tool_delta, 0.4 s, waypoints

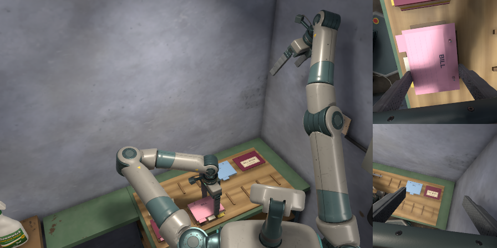R 372 638 1177, -31 86 42, 85 4 53, 128. L 51 1236 976, 0 100 0, -44 0 90, 102. Base. Camera 1289, -3 61 79, 100 5 0

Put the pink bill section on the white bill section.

R500500500 L500500504500500500490 B500500500
